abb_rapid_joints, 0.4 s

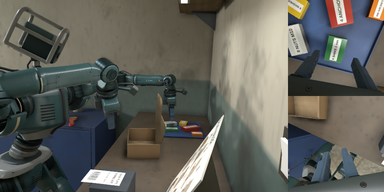R joints 119 41 -99 100 -48 79 -161, 411 -86 1101, -13 41 -90, 60 -69 -40, 24. L joints 108 67 -105 75 -86 88 -153, 503 497 985, 10 3 -99, 34 -94 0, 66. Torso joints 359. Base. Camera 789 -845 1352, -32 93 -18, 95 32 3
T_ROB_R: MoveAbsJ [118.9,40.7,-99.4,100.1,-47.6,79.2,-160.8], vmax, fine, tool0;
T_ROB_R: g_MoveTo 23.9;
T_ROB_L: MoveAbsJ [108.1,67.5,-104.9,75.4,-86.5,87.8,-153.2], vmax, fine, tool0;
T_ROB_L: g_MoveTo 66.0;
Set_torso [358.7];
Set_base [0.0,0.0,0.0];

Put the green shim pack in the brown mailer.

T_ROB_R: MoveAbsJ [118.9,40.8,-99.3,100.1,-47.6,79.1,-160.8], vmax, fine, tool0;
T_ROB_L: MoveAbsJ [105.3,68.0,-105.3,76.1,-86.8,84.6,-152.9], vmax, fine, tool0;
Set_base [-0.1,0.0,0.0];
